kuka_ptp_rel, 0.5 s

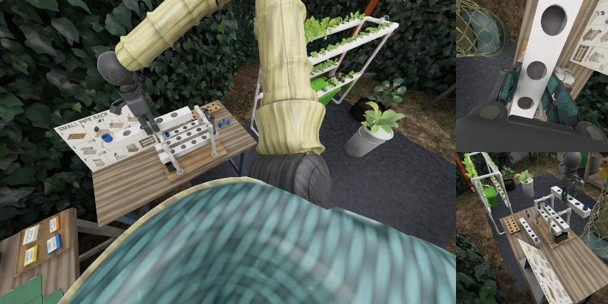R joints 135 45 41 122 -69 -64 -10, 607 -218 394, 1 1 -100, 93 -36 1, 46. Torso joints 795. Base. Camera 79 -62 853, 34 -44 -83, -80 -60 -1

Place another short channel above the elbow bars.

PTP_REL {A1 5.57, A2 12.96, A3 -7.46, A4 2.69, A5 -5.06, A6 -4.44, A7 -7.01}
GRIP(35.7)
SET_base({forward 0.4, left 0.0, turn_left 0.06})
